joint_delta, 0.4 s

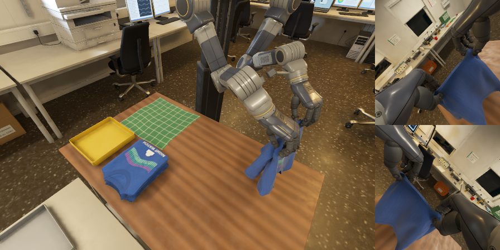R joints -26 40 40 83 13 -89 -56, 580 -97 1087, 11 11 -99, 68 72 15, 3, tips 16 42 122, 22 60 125, 4 60 124, -12 56 122, -28 57 109. L joints -70 29 51 102 -38 -75 16, 508 43 1087, 15 2 -99, -98 -13 -15, 3, tips 16 -41 123, 21 -60 125, 4 -59 125, -12 -54 122, -28 -55 109. Torso joints 762. Base. Camera 842 -480 1514, -70 23 -68, 31 95 1

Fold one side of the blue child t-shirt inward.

R451479509588460529614497t501509497i499491497m500497499r500500500l500500500 L579525489522613505330497t500490496i500509497m500504499r500500500l500500500 B500500500
